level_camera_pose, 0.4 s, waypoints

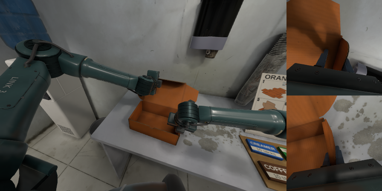R 179 417 307, 16 90 40, 92 1 -38, 10. L 75 246 492, 35 34 87, 13 -94 32, 40. Base. Head 15 35. Camera 439, 0 58 82, 100 0 0
R545604327516590540592501462010 L519561373535534587513406532040 B500500500 E500500

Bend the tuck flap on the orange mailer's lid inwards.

R545607327517589542592500462009 L517560369535535587513406532040
